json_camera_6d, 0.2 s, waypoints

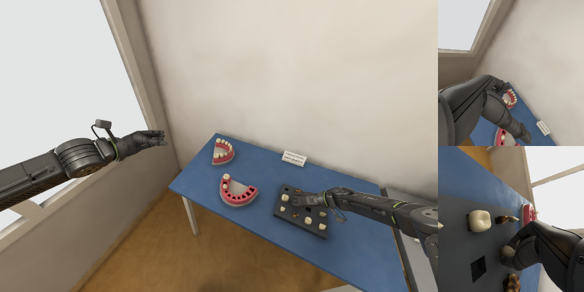R 376 273 735, -1 34 94, -100 2 -2, 11, tips 13 23 105, 13 56 105, 5 37 62, -8 34 56, -18 32 50. L -180 -25 489, 91 -2 41, 39 37 -84, 81, tips 13 10 103, 18 -89 104, 3 -89 105, -11 -90 102, -24 -88 86. Base. Camera 739, 0 -74 -67
{"right": {"position": [0.376, 0.273, 0.735], "rotation": [0.024, 0.939, -0.344, -1.000, 0.017, -0.022], "gripper": 0.011, "thumb": [0.013, 0.023, 0.105], "index": [0.013, 0.056, 0.105], "middle": [0.005, 0.037, 0.062], "ring": [-0.008, 0.034, 0.056], "little": [-0.018, 0.032, 0.050]}, "left": {"position": [-0.180, -0.025, 0.489], "rotation": [0.134, -0.928, -0.346, 0.388, 0.371, -0.844], "gripper": 0.081, "thumb": [0.013, 0.010, 0.103], "index": [0.018, -0.089, 0.104], "middle": [0.003, -0.089, 0.105], "ring": [-0.011, -0.090, 0.102], "little": [-0.024, -0.088, 0.086]}, "base": [0.000, 0.000, 0.000]}

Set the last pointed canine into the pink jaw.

{"right": {"position": [0.377, 0.264, 0.727], "rotation": [0.023, 0.939, -0.344, -1.000, 0.017, -0.022], "gripper": 0.000, "thumb": [0.014, 0.031, 0.102], "index": [0.014, 0.049, 0.102], "middle": [0.005, 0.037, 0.059], "ring": [-0.008, 0.034, 0.054], "little": [-0.017, 0.032, 0.049]}, "left": {"position": [-0.180, -0.025, 0.489], "rotation": [0.134, -0.928, -0.348, 0.388, 0.372, -0.843], "gripper": 0.081, "thumb": [0.013, 0.010, 0.103], "index": [0.018, -0.089, 0.104], "middle": [0.003, -0.089, 0.105], "ring": [-0.011, -0.090, 0.102], "little": [-0.024, -0.088, 0.086]}, "base": [0.000, 0.000, 0.000]}
